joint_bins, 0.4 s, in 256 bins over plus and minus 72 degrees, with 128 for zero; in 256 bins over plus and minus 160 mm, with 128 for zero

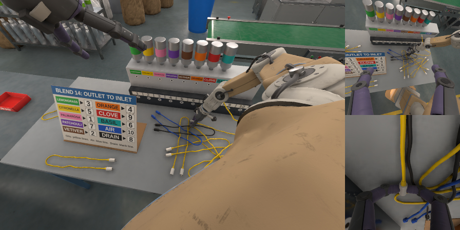R joints 44 67 -99 78 -16 -2 -14, 329 -487 0, 32 13 -94, -37 93 0, 9, tips 0 -12 128, 0 14 129. L joints 138 -10 -104 70 -36 41 -120, 365 -166 554, 11 -57 -82, -83 -51 25, 126, tips 0 75 146, 0 -74 147. Torso joints 663. Base. Head -45 52. Camera 68 -56 705, 43 -43 -79, -71 -71 0

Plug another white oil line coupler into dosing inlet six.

133 138 132 146 119 116 138 0 128 128 128 128 128 128 128 128 128 129 128 128 128 255 128 128 128 128 128 128 128 128 128 128 128 128
